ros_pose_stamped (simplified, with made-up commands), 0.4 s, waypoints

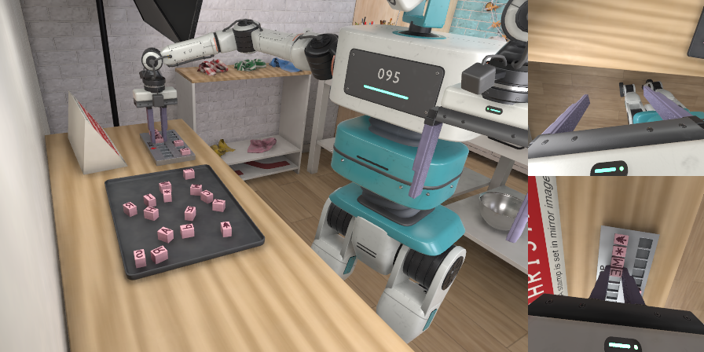R 301 -707 32, 0 0 -100, -97 22 0, 27. L 290 241 255, 0 0 -100, 4 -100 0, 128. Base. Camera 810 375 530, -60 -64 -48, -75 66 6
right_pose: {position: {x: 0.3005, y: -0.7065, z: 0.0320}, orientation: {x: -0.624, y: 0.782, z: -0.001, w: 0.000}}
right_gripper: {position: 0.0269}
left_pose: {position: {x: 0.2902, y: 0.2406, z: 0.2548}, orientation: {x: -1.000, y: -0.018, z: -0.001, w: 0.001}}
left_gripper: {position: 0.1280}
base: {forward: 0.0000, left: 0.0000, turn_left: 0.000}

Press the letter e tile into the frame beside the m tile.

right_pose: {position: {x: 0.3005, y: -0.7066, z: 0.0349}, orientation: {x: -0.623, y: 0.782, z: -0.001, w: 0.000}}
right_gripper: {position: 0.0422}
left_pose: {position: {x: 0.2900, y: 0.2409, z: 0.2546}, orientation: {x: -1.000, y: -0.018, z: -0.001, w: 0.001}}
